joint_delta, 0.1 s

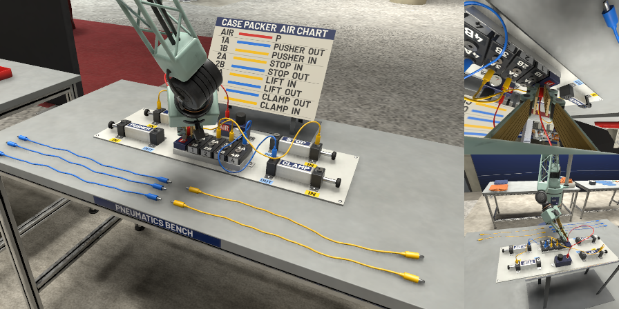R joints 25 56 93 86 39 -135, 995 -211 74, 59 41 -69, -57 82 0, 12. Torso joints 167. Camera 128 -725 567, 80 34 -49, 41 -91 3

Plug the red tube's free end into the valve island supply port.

R498503497491490510488
